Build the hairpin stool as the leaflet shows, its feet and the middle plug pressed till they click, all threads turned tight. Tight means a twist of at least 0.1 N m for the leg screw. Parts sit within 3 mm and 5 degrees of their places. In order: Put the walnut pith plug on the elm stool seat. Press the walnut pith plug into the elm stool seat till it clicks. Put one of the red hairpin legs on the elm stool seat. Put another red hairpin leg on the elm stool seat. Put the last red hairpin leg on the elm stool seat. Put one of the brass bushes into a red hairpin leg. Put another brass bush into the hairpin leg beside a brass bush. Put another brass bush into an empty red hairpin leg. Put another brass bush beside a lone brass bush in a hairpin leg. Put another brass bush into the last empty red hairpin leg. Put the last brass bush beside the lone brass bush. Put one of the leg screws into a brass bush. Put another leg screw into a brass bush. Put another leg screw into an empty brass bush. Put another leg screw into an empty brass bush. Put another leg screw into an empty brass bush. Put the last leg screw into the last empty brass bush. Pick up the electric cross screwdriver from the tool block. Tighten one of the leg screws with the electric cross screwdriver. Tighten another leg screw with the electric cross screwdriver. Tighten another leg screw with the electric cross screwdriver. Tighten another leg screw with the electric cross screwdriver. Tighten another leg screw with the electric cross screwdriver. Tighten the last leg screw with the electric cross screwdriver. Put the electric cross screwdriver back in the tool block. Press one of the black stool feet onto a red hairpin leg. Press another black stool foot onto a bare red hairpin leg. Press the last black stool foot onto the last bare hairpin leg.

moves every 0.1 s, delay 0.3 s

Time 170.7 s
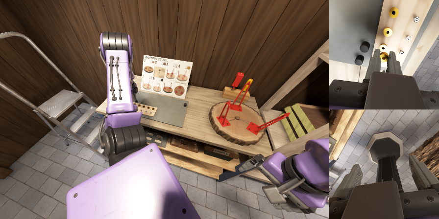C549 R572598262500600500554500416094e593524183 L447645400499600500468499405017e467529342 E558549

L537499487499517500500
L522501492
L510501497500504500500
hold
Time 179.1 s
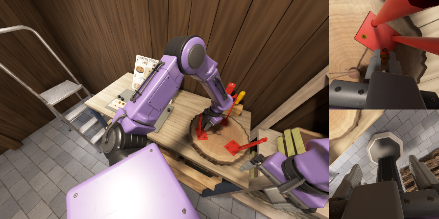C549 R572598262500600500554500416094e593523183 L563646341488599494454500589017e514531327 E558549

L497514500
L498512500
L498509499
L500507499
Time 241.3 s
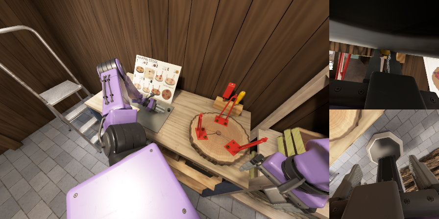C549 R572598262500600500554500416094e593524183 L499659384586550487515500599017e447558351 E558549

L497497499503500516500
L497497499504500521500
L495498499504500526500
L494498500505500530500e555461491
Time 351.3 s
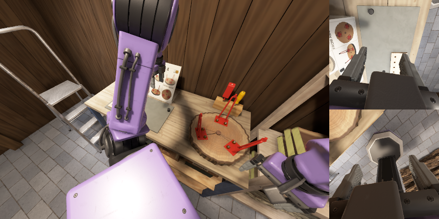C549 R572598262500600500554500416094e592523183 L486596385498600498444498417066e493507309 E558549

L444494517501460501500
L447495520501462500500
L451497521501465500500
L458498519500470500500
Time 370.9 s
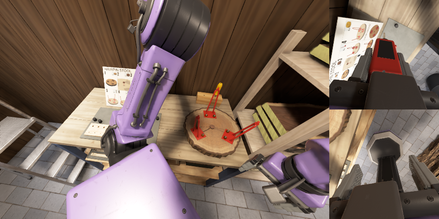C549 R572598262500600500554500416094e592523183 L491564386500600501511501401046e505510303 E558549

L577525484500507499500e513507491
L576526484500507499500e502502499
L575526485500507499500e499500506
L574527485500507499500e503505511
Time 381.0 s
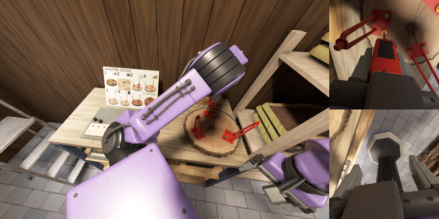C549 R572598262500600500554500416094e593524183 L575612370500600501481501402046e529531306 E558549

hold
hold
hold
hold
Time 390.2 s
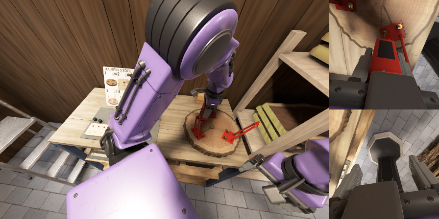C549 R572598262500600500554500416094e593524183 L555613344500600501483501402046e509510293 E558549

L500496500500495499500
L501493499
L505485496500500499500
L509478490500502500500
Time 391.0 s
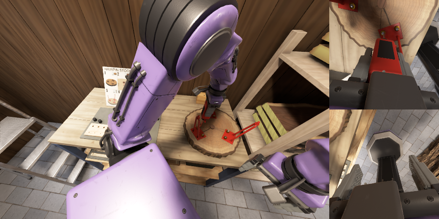C549 R572598262500600500554500416094e593524183 L556608341500600500489500401046e507509290 E558549

L501508488
hold
hold
hold
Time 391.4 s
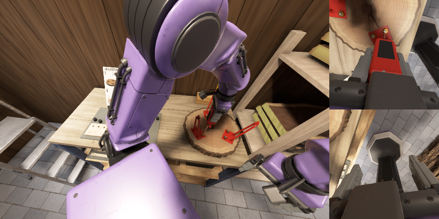C549 R572598262500600500554500416094e593524183 L560607331500600500481500402046e503507289 E558549

hold
hold
L499505501
L499510502500500501500
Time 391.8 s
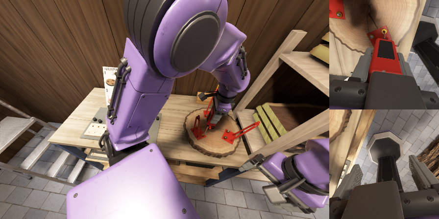C549 R572598262500600500554500416094e593524183 L560608331500600500481500402046e503507289 E558549

L499511501
L500508500
L500507500
L499507499
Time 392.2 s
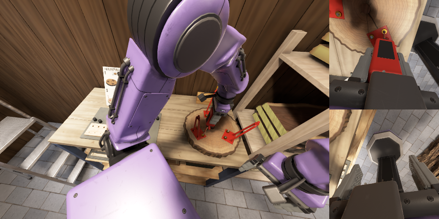C549 R572598262500600500554500416094e593524183 L560610331499600500481500402046e505508290 E558549

L499507500
L499508500
hold
L500509501
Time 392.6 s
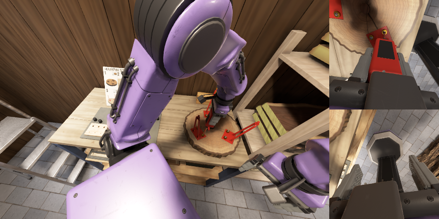C549 R572598262500600500554500416094e593524183 L560612332500600501481501402046e506508291 E558549

hold
hold
hold
hold
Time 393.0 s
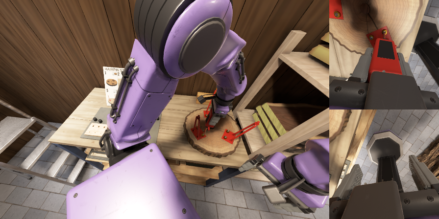C549 R572598262500600500554500416094e593524184 L560612332500600500481500402046e506508291 E558549

L500509501
hold
hold
hold
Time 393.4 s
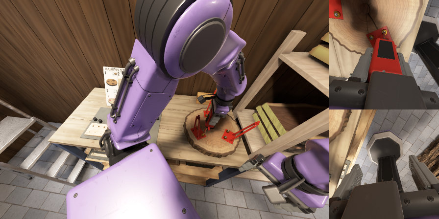C549 R572598262500600500554500416094e593524183 L560612332500600500481500402046e506508291 E558549

hold
L500509500
hold
hold
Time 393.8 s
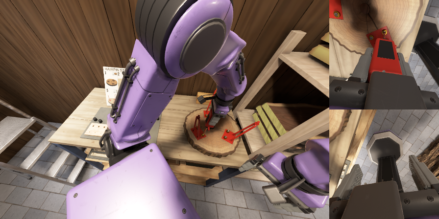C549 R572598262500600500554500416094e593524183 L560612332500600500481500402046e506508291 E558549

hold
hold
hold
L499508501
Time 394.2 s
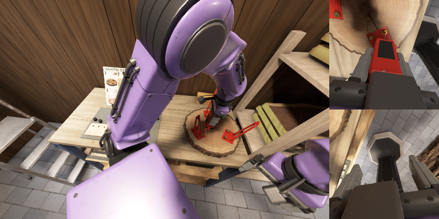C549 R572598262500600500554500416094e593524184 L560612332500600501481501402046e506508291 E558549

hold
hold
L500508501
L500508501
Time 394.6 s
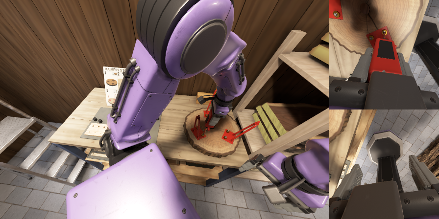C549 R572598262500600500554500416094e593524183 L560613332500600501481501402046e506508291 E558549

hold
hold
hold
L500508500
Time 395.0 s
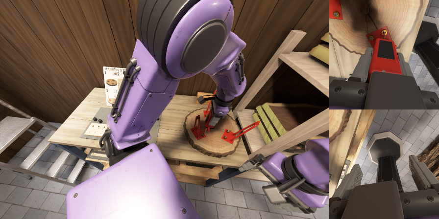C549 R572598262500600500554500416094e593524183 L560613332500600500481500402046e507508291 E558549

hold
L500508500
hold
hold
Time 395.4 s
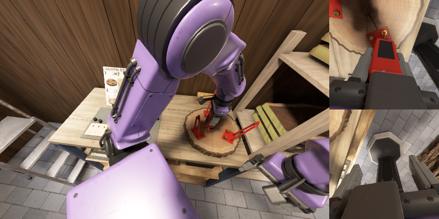C549 R572598262500600500554500416094e593524183 L560613332500600500483500401046e507508291 E558549

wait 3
L500506500
L500503500
L500502500499500500500
L500501500499497500500
L500500500499494500500
L499499500500493500500
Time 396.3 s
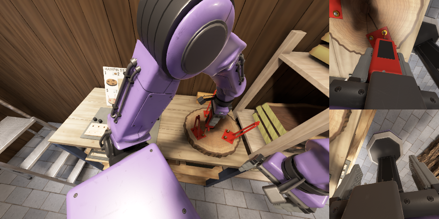C549 R572598262500600500554500416094e593524183 L560613331500600501482501402046e507508291 E558549

L499497500500494500500
L500493499
L503485499
L510478498500501500500
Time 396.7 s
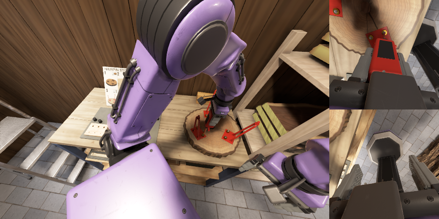C549 R572598262500600500554500416094e593523183 L560613331500600500488500401046e506508290 E558549

L525477497500503500500e501501507
L541481495500504500500
L554488493500505500500
L561493492500505500500e530520517
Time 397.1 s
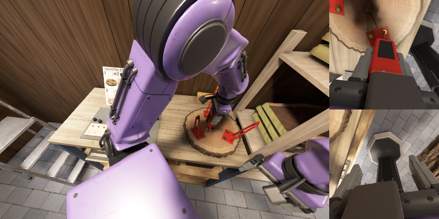C549 R572598262500600500554500416094e593523183 L561609331500600500490500400046e505508289 E558549

L558498492500505500500e530523518
L549502493500504499500
L533508495500503499500
L520512497
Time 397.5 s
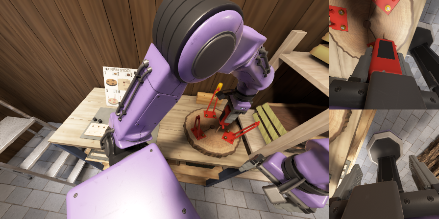C549 R572598262500600500554500416094e592523183 L580604329499600500484500401046e515514295 E558549

L509510498500501499500
hold
L500500500
hold
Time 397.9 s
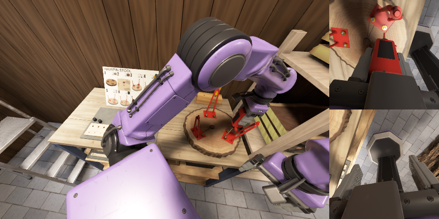C549 R572598262500600500554500416094e592523183 L592607327499600500481500402046e521520297 E558549

hold
hold
hold
L499504500
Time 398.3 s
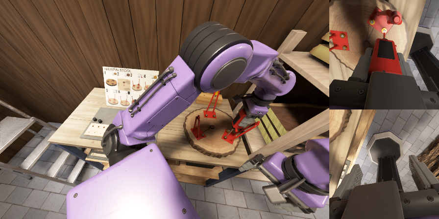C549 R572598262500600500554500416094e593524183 L592608327500600500480500402046e521520297 E558549

L499508500
L499509500
L500507500
L500507500
L499508499
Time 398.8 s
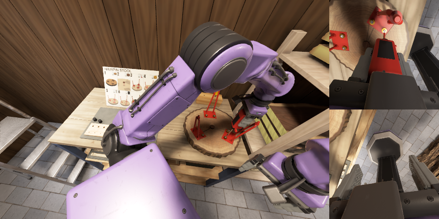C549 R572598262500600500554500416094e593524183 L592610327500600500480500402046e522521298 E558549

L499507499
L499507500
hold
L499508501
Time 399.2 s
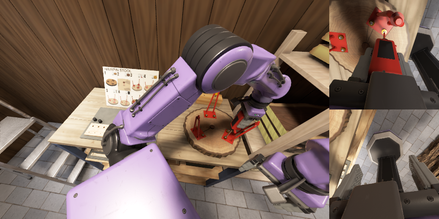C549 R572598262500600500554500416094e593524183 L592612327500600499481499402046e522521298 E558549

hold
hold
hold
hold
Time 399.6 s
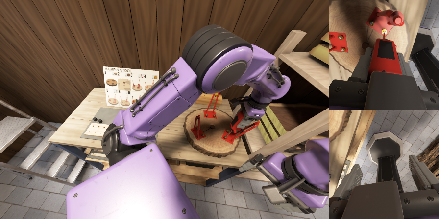C549 R572598262500600500554500416094e593524183 L593612328500600500481500402046e523521298 E558549

L500508501
hold
hold
L499508500
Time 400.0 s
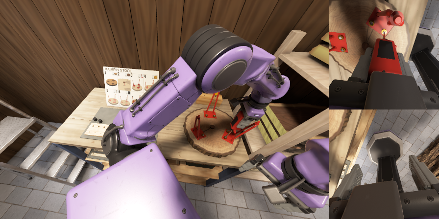C549 R572598262500600500554500416094e593524183 L593612328501600500481500402046e523521299 E558549

hold
hold
hold
hold
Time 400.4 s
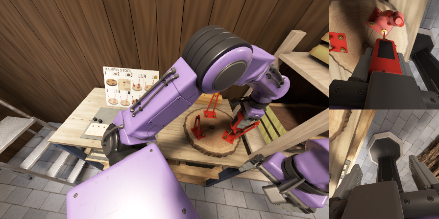C549 R572598262500600500554500416094e593524183 L593612328500600500481500402046e523521299 E558549

L499508500
hold
hold
hold
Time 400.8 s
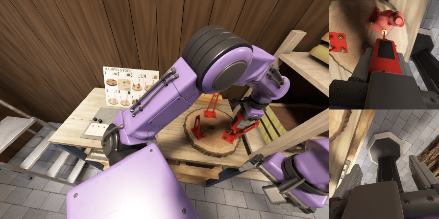C549 R572598262500600500554500416094e593524183 L593612328501600500481500402046e523521299 E558549

hold
hold
L499508501
hold
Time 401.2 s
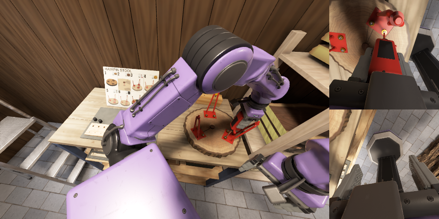C549 R572598262500600500554500416094e593524183 L593613328501600500481500402046e523521298 E558549

hold
hold
hold
hold
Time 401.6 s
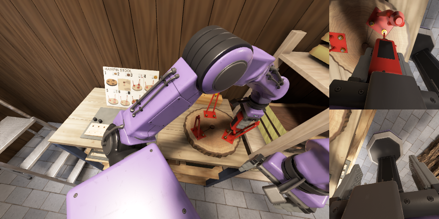C549 R572598262500600500554500416094e593524183 L593613328501600500481500402046e523522299 E558549

L499508500
hold
hold
hold
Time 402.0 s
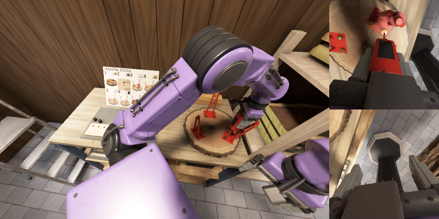C549 R572598262500600500554500416094e593524183 L593613328500600500481500402046e523522299 E558549

hold
hold
L499508500
hold
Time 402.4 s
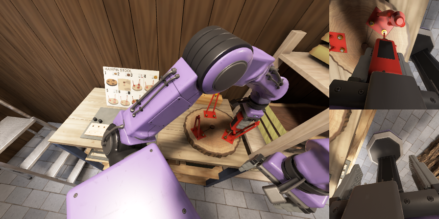C549 R572598262500600500554500416094e593524183 L593613328501600500482500402046e523522299 E558549

hold
L499505500
L500503500
L500501500500500501500
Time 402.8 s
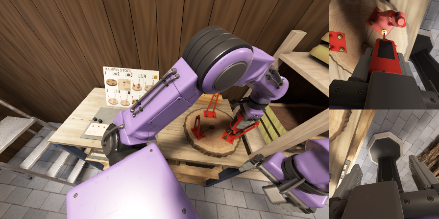C549 R572598262500600500554500416094e593524183 L593613328501600500483500402046e523522299 E558549

L499501500500497501500
L499500500500494501500e499500503
L499499500500493501500
L499497500500494501500
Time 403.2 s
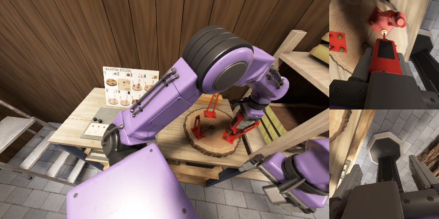C549 R572598262500600500554500416094e593524183 L592613327500600500483500401046e523521298 E558549

L500493501
L502483504500500501500
L506476508500503500500
L515477518500506500500
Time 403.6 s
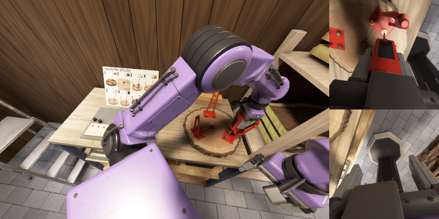C549 R572598262500600500554500416094e592523183 L592612327500600500490500400046e522521298 E558549

L521485526500508500500
L521497527500507500500
L515507520
L508508510501502499500
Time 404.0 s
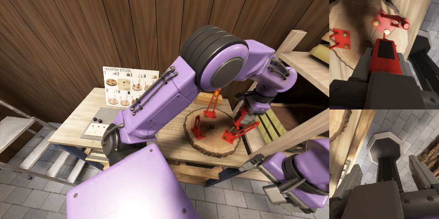C549 R572598262500600500554500416094e593523183 L597605333499600500485499401046e524524303 E558549

hold
hold
L499499499500500500500
hold
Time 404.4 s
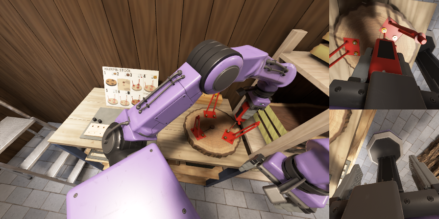C549 R572598262500600500554500416094e592523182 L600607338500600500481500402046e526529306 E558549

hold
hold
L499498499
L499500499
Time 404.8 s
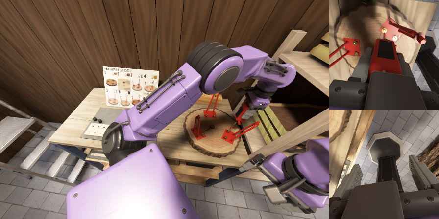C549 R572598262500600500554500416094e592523183 L600608338499600500481500402046e526529306 E558549

L499505499
L500509500
L500509500
L500507500
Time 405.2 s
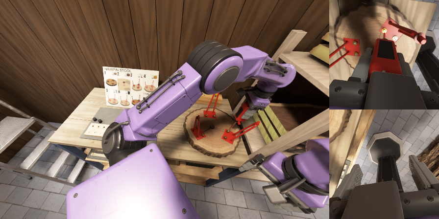C549 R572598262500600500554500416094e593524183 L600608338500600500481500402046e527529306 E558549

L499507500
L499506499
L499506500
L499507500
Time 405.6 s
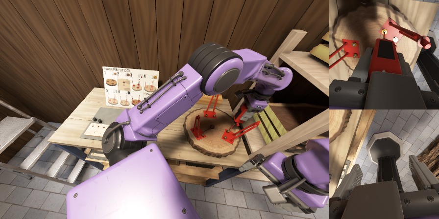C549 R572598262500600500554500416094e592523183 L600611338500600500481500402046e527530306 E558549

hold
hold
hold
hold
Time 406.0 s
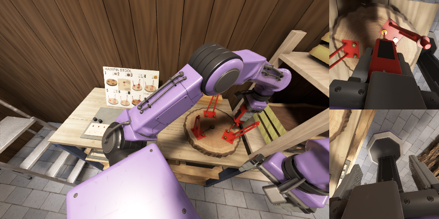C549 R572598262500600500554500416094e593524183 L601612338500600500481500402046e528530307 E558549

L499507500
hold
L499507500
hold
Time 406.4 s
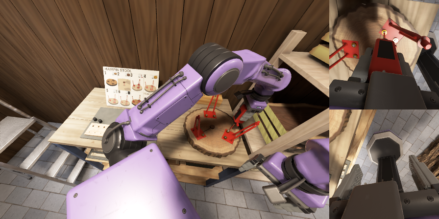C549 R572598262500600500554500416094e593524183 L601612338500600500481500402046e528530307 E558549

L500507500
hold
L500507500
L499507500
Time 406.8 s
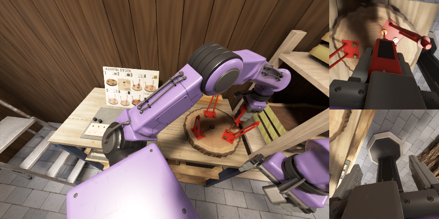C549 R572598262500600500554500416094e593524183 L601612338500600500481500402046e528530307 E558549

hold
L499507500
hold
L500507500
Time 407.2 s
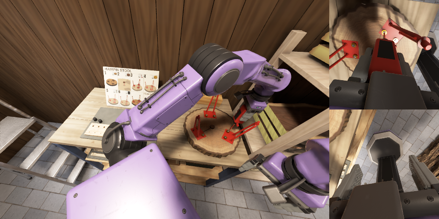C549 R572598262500600500554500416094e593524183 L601612338500600500481500402046e528530307 E558549

hold
L499507500
hold
L499507500
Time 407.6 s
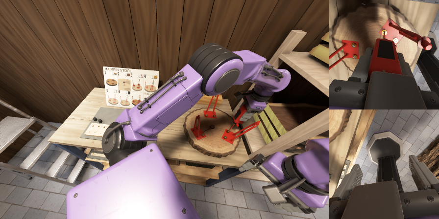C549 R572598262500600500554500416094e593524183 L601612338500600500481500402046e528530307 E558549

hold
L500508500
hold
hold
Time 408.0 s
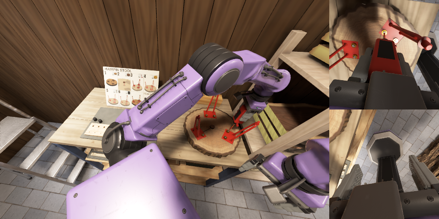C549 R572598262500600500554500416094e593524183 L601612338501600500481501402046e528530307 E558549

hold
hold
hold
L499508500
